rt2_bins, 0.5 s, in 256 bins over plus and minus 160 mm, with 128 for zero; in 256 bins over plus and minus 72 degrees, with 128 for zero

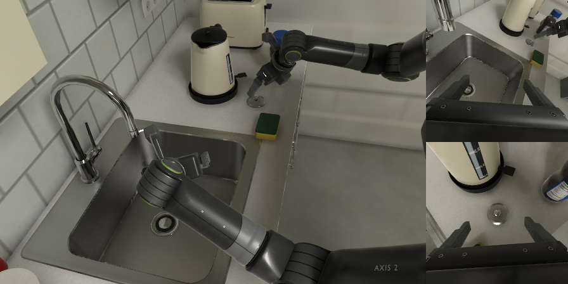R 494 -516 999, 41 -28 -87, -56 -83 0, 110. L 611 -65 1080, 18 -77 -62, -91 -37 19, 110. Camera 348 437 1675, 24 -68 -69, -96 -27 -7

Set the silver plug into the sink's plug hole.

0 140 118 102 127 129 128 86 128 128 128 128 128 128 0
